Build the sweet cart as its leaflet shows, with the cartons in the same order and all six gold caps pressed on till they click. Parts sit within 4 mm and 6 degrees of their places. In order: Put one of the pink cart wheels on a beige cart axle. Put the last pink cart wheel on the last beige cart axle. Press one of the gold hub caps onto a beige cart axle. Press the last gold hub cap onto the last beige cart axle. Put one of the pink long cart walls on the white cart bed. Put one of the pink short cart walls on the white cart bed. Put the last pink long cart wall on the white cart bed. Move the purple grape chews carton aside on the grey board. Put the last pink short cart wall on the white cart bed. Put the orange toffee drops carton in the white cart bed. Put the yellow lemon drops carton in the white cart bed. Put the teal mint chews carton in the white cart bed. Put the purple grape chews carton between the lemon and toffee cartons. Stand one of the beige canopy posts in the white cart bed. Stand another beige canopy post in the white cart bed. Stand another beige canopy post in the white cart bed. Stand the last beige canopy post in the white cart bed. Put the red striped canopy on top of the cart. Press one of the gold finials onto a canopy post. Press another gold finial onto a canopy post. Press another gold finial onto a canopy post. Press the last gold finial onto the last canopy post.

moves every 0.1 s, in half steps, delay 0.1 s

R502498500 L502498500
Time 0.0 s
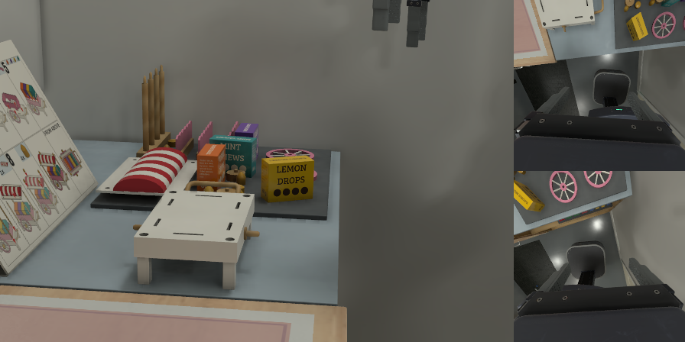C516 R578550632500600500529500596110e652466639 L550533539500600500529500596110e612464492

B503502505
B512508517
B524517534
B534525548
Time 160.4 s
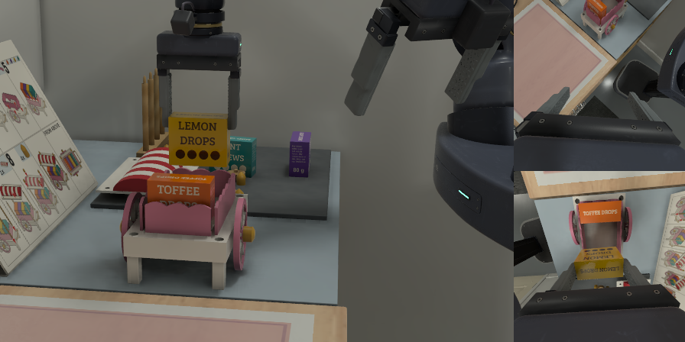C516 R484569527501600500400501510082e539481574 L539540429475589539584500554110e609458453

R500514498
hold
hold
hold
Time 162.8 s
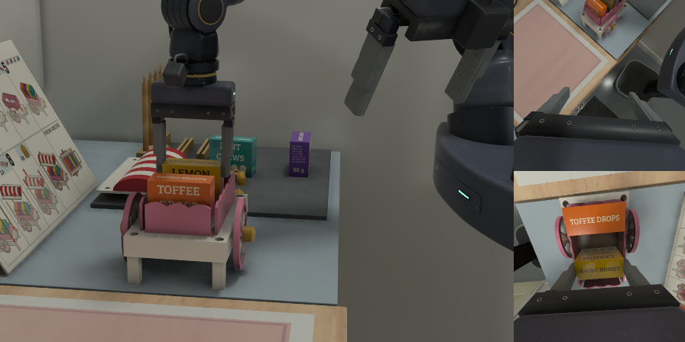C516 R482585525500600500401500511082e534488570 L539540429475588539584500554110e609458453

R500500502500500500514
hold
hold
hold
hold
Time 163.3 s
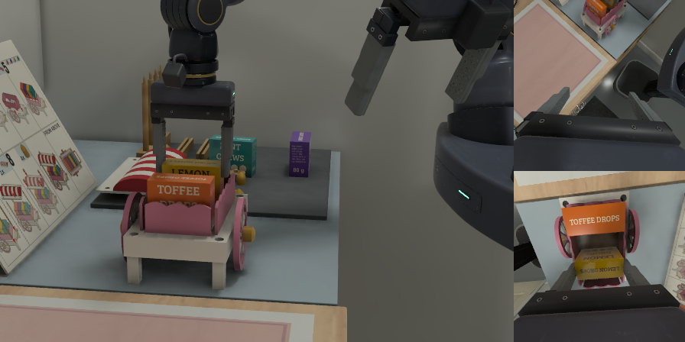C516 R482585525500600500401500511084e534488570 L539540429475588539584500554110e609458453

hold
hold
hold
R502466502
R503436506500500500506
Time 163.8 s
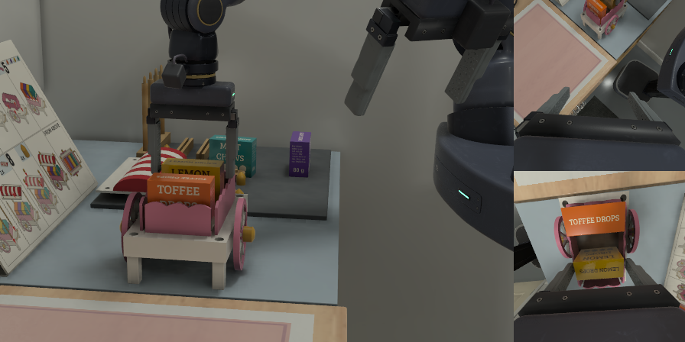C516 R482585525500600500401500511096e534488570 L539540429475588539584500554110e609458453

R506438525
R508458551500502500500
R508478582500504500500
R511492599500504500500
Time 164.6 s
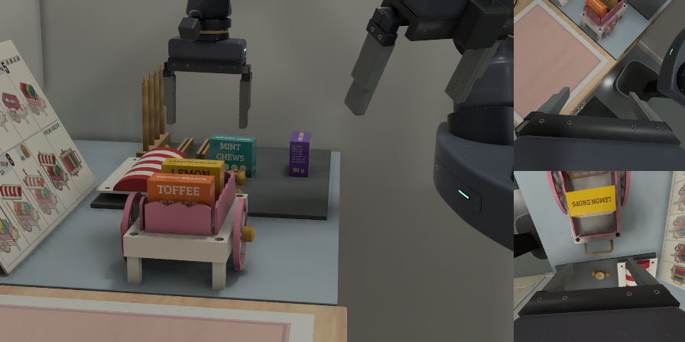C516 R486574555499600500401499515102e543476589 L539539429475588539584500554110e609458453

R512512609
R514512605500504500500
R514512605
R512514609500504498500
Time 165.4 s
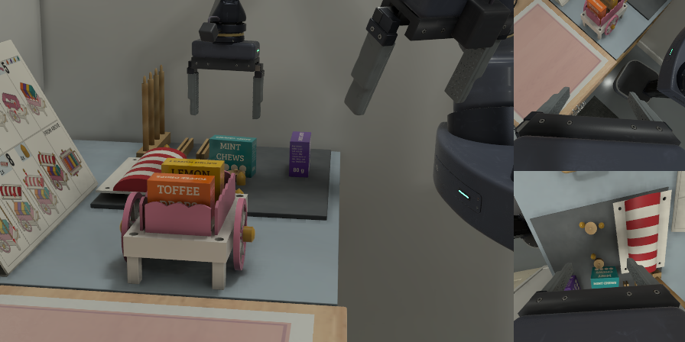C516 R490581601500600500402500521102e552474611 L539539429475588539584500554110e609458453

R513528597500504500500
R511532585
R507532560500502500500
R504526530
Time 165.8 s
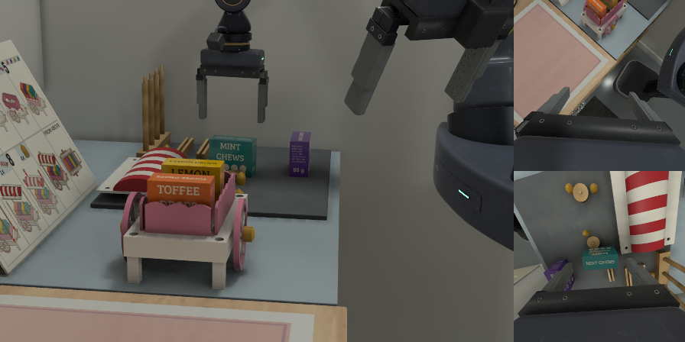C516 R493587621500600499403500523102e553477620 L539539429475589539584500554110e609458453

R504514512
hold
hold
hold
hold
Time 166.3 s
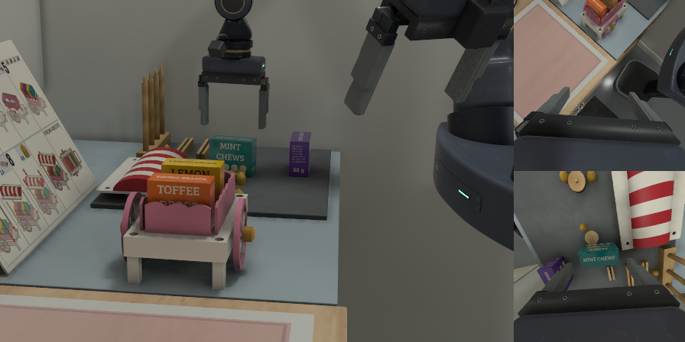C516 R493590623500600500403500523102e552479621 L539539429475589539584500554110e609458453

hold
R502500498
R501500496
hold
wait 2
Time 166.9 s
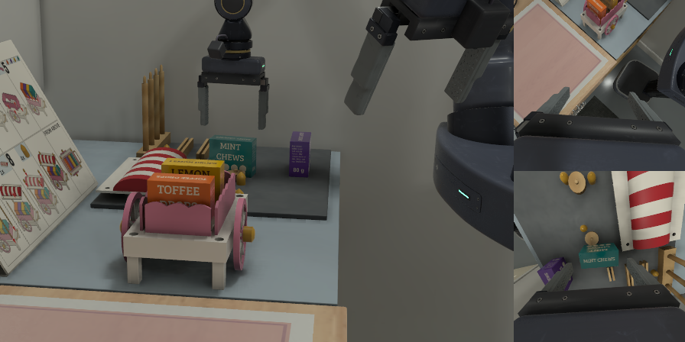C516 R493590622500600500403500523102e551479621 L539539429475589539584500554110e609458453

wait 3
R502520500
R502542500
R502548502
R502540502
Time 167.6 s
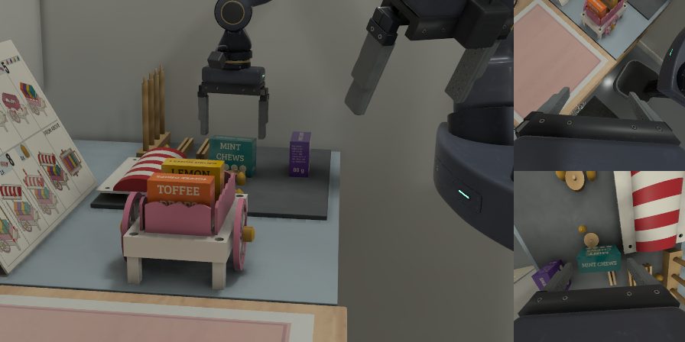C516 R493596622501600500403501523102e549482621 L539539429475589539584500554110e609458453

R502522500
R502508500
hold
R502498500500500500460
R502498500500500500460
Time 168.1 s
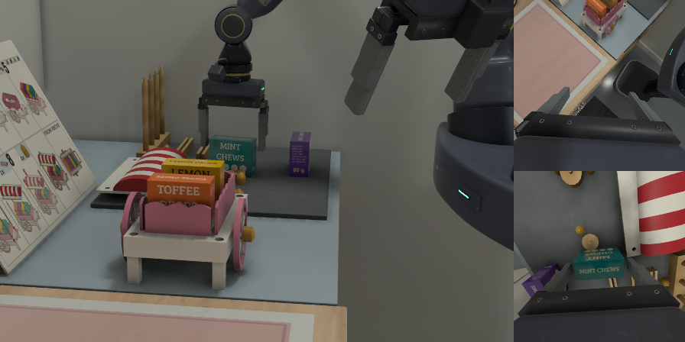C516 R493601623500600500403500523102e546485622 L539539429475589539584500554110e609458453

R500498500500500502460
R500498500500500502460
R502498500500500500460
R502498500500500500490
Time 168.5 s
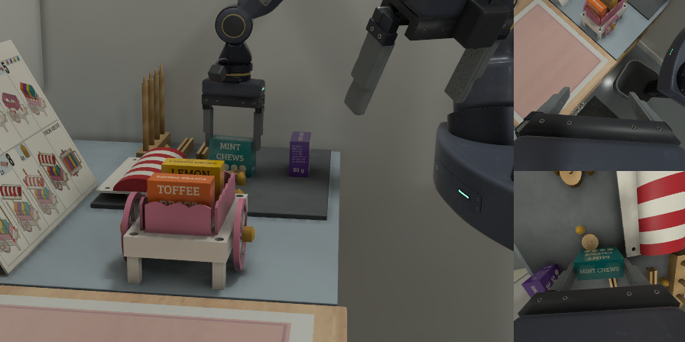C516 R493601623500600500403500523082e547484622 L539539429475589539584500554110e609458453

R502498500500500500490
R502498500500500500490
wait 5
R502472502
R502442498e522468487
R499422480
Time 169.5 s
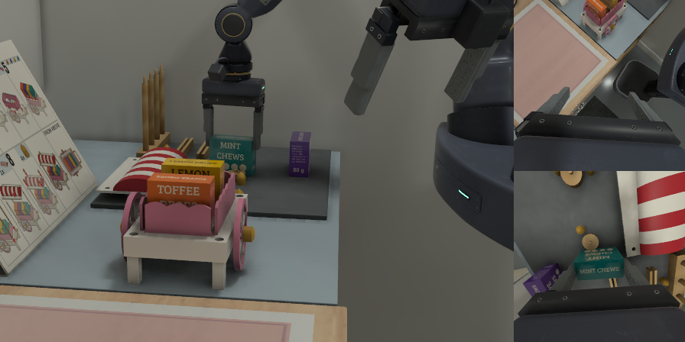C516 R493599623500600500403500523082e548483622 L539539429475589539584500554110e609458453

R498418460500498500500
R494424436500496500500
R491432414500496500500
R492448404500496500500
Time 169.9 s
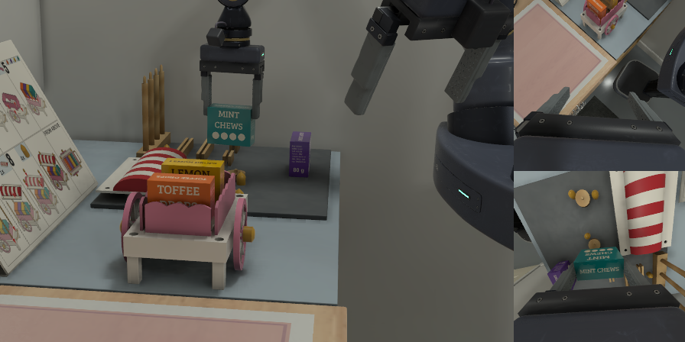C516 R492584617500600500403500522082e554474616 L539539429475589539584500554110e609458453

R491456398500496500500
R491462398500496500500
R490466396500496500500
R490470396500496500500
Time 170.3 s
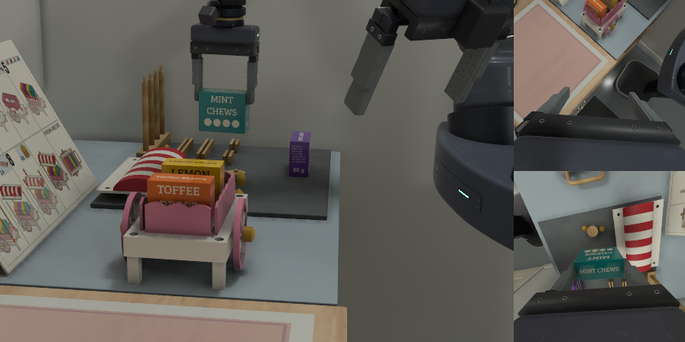C516 R490572592500600500402500519082e554471608 L539539429475589539584500554110e609458453

R490472392498496500500
R490474394498496500500
R490476394500496500500
R490478394500496500500
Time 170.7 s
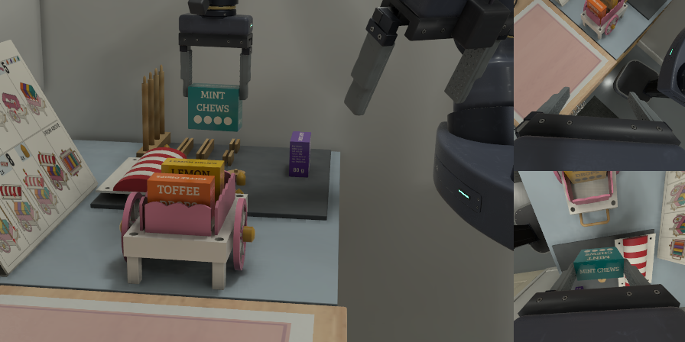C516 R487566569500600500401500516082e550471598 L539539429475589539584500554110e609458453

R490480392498496500500
R490488396498496500500
R491496402500496500500
R495508426
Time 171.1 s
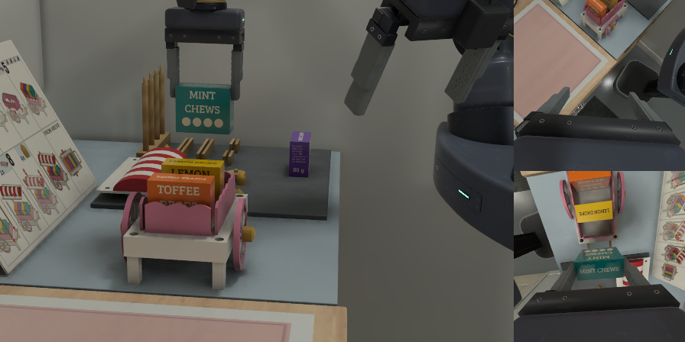C516 R485562549500600500401500514082e545474586 L539540429475589539584500554110e609458453

R497518450498498502500
R497518480
R502514498
R503506506500500500500
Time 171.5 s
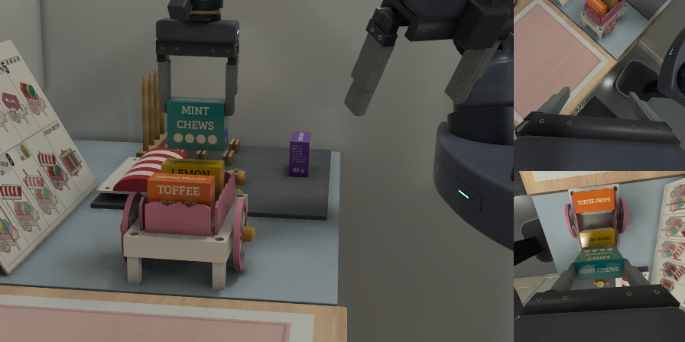C516 R483565534500600500401500512082e541478579 L539540429475589539584500554110e609458453

hold
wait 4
R503498504
hold
hold
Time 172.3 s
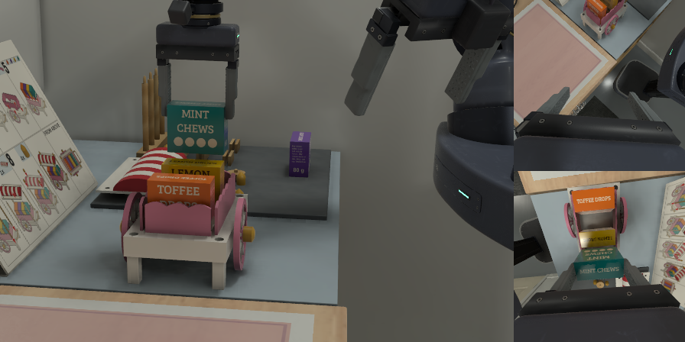C516 R483566534500600500401500512082e541478579 L539540429475588539584500554110e609458453

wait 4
R501502504
R503510504
R503526504
R503540504
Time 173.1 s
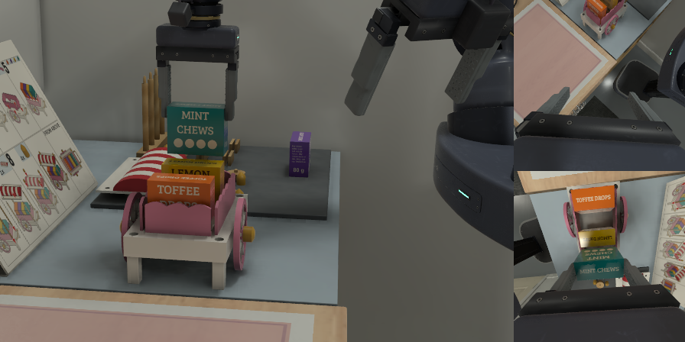C516 R483568535500600500401500512082e541478579 L539540429475588539584500554110e609458453

R500548502
R502550502
R502548502
R502544502
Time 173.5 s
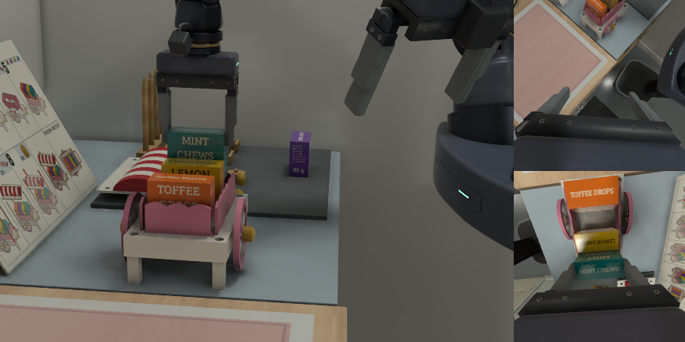C516 R483578535500600500401500512082e538482578 L539540429475588539584500554110e609458453

R502532502
R503520504
R503508504
R502502502
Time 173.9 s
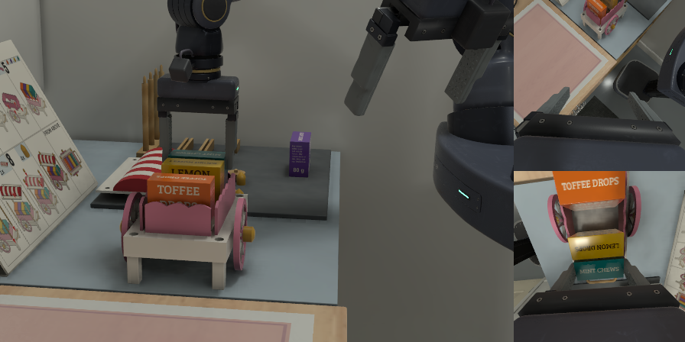C516 R483585535500600500401500512082e535485576 L539540429475588539584500554110e609458453

hold
hold
R502498502
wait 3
R502498502500500500514
hold
hold
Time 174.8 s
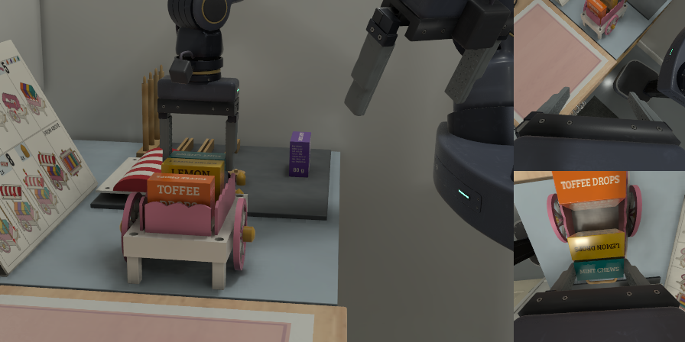C516 R483586535500600500401500512082e535485576 L539540429475588539584500554110e609458453

hold
hold
hold
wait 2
R500468502
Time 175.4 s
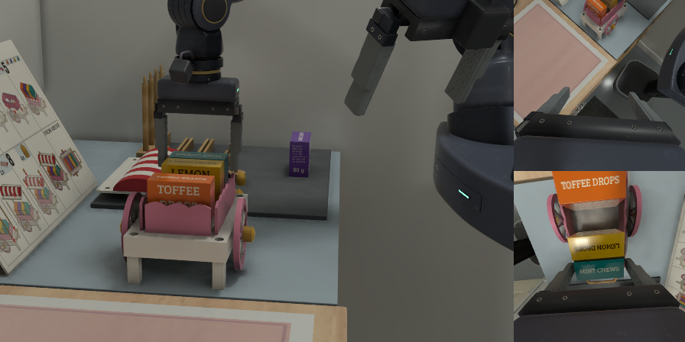C516 R483586535500600500401500512096e535485576 L539540429475588539584500554110e609458453

R503434504500502500506
R506414513500514500500
R512414527500528500500
R522424549500534500500
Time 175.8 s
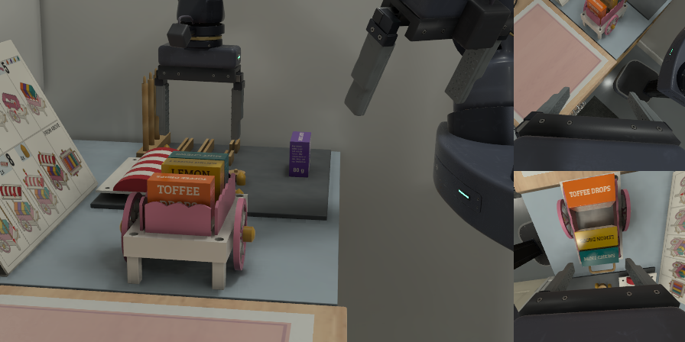C516 R484574536500600500401500516096e539480579 L539540429475588539584500554110e609458453

R533438572500536500500
R540456589500538500500
R543472595500538500500
R545486594500536498500
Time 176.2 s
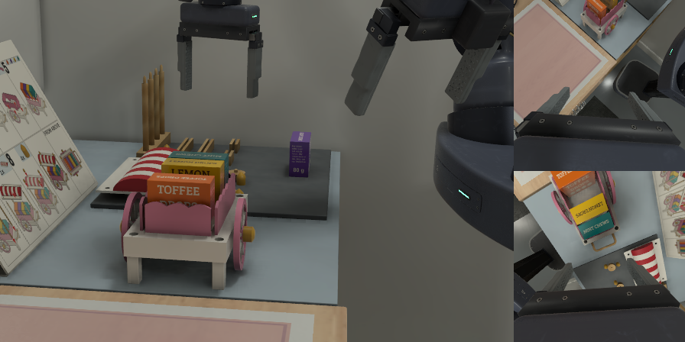C516 R490561550499600500409499542102e551469588 L539540429475588539584500554110e609458453

R545494598500536498500
R545500598500536500500
R545504596500536500500
R543506597500538500500
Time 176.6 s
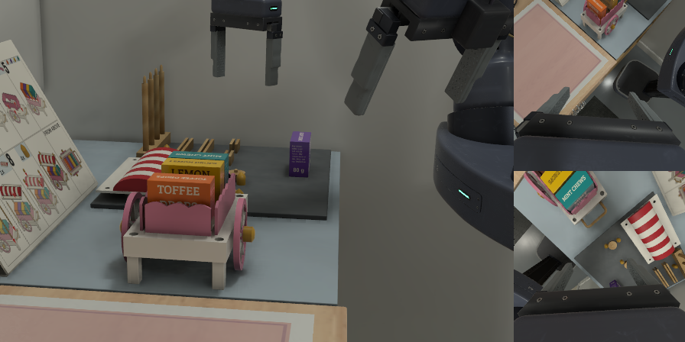C516 R499559570499600500424500565102e562463599 L539539429475588539584500554110e609458453

R543510597500538498500
R545514594502536498500
R545518594502536500500
R545522594500538500500
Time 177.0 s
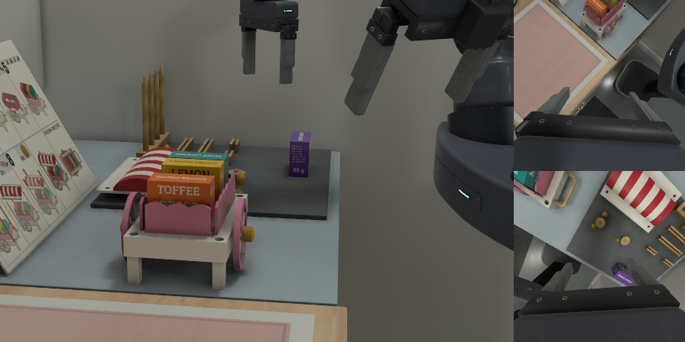C516 R509562593500600500448500585102e572460606 L539539429475588539584500554110e609458453

R543526595500536500500
R540532589500536500500
R540540589500538500500
R539550585502536500500
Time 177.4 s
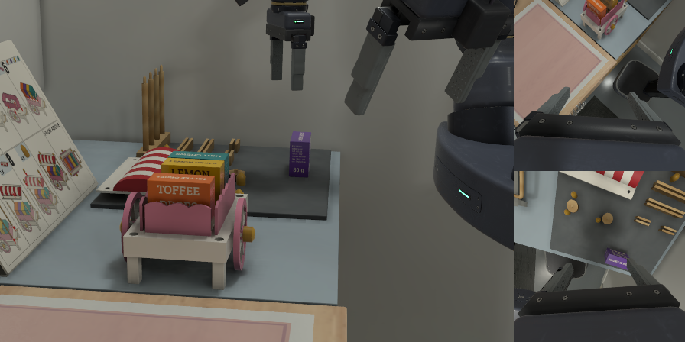C516 R517567611500600500470500595102e578460611 L539539429475588539584500554110e609458453

R536560576502536500500
R527570557500534500500
R518572540500530500500
R511558521500522500500
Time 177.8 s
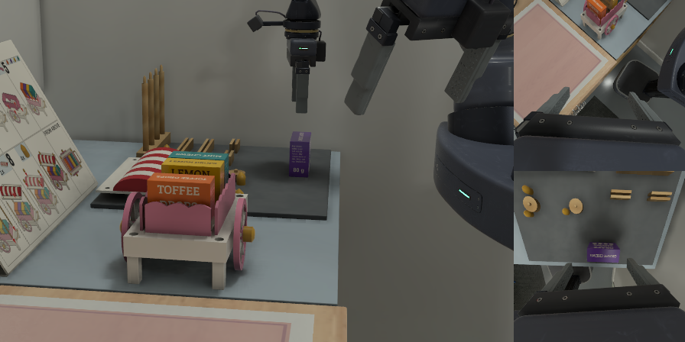C516 R524583628500600500500500600102e573463614 L539539429475589539584500554110e609458453

R507538507500514500500
R505518503502508500500
hold
hold
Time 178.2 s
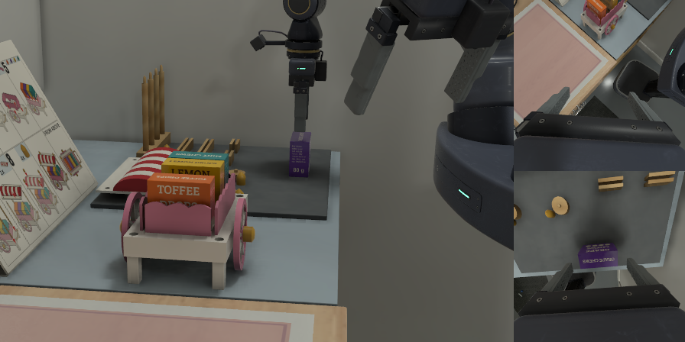C516 R525590630501600500510500600102e566466616 L539539429475589539584500554110e609458453

hold
hold
R502498498
hold
hold
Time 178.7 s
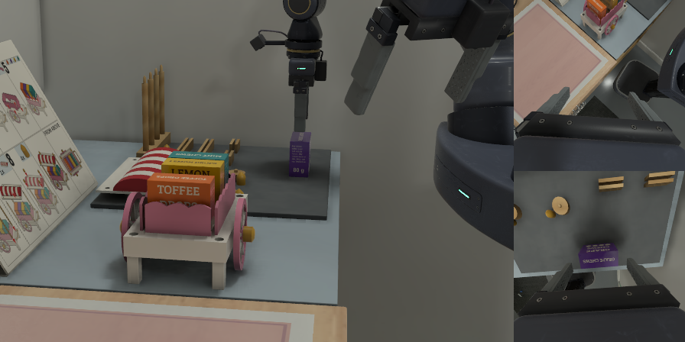C516 R525590629501600500509500600102e566466615 L539539429475589539584500554110e609458453

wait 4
R502520500
R502542500
R502548498
R502540498
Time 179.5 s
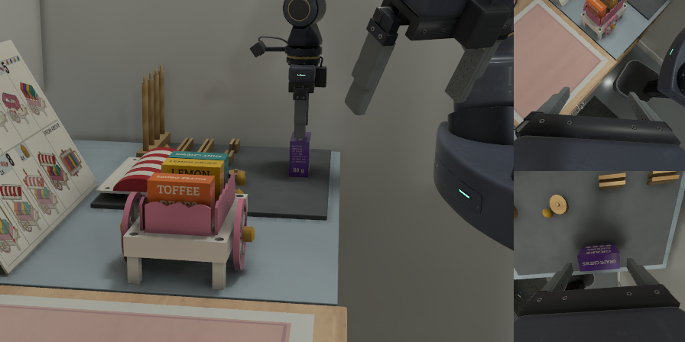C516 R525595629501600500509500600102e563468616 L539539429475589539584500554110e609458453

R502522500
hold
R502500500
R502498500500500502460
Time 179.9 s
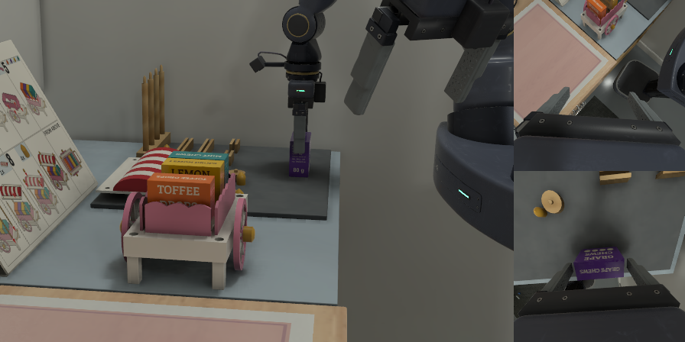C516 R525600629501600500509500600102e558472617 L539539429475589539584500554110e609458453

R502498500500500500460
R502498502500500500460
R502500500500500500460
R502500500498500500460
